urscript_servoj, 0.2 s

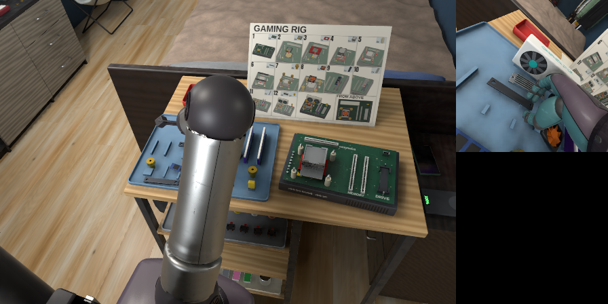R joints 12 29 40 111 -76 25 76, 535 167 22, 0 0 -100, 99 13 0, 25, tips 15 27 124, 23 67 125, 6 67 126, -10 40 66, -22 39 60. Torso joints 562. Base. Camera -109 -193 774, 62 28 -73, 33 -94 -8
servoj([0.2058, 0.5073, 0.6926, 1.9407, -1.3237, 0.4382, 1.3342])
rq_move(188)
set_thumb([0.015, 0.027, 0.124])
set_index([0.023, 0.067, 0.125])
set_middle([0.006, 0.067, 0.126])
set_ring([-0.010, 0.040, 0.066])
set_little([-0.022, 0.039, 0.060])
set_torso([0.562])
set_base([0.000, 0.000, 0.0000])

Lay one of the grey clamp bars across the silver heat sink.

servoj([0.2042, 0.5083, 0.6900, 1.9405, -1.3271, 0.4376, 1.3379])
rq_move(193)
set_thumb([0.015, 0.029, 0.124])
set_index([0.023, 0.065, 0.125])
set_middle([0.006, 0.064, 0.126])
set_ring([-0.010, 0.040, 0.065])
set_little([-0.021, 0.039, 0.060])
set_base([0.000, 0.000, -0.0001])
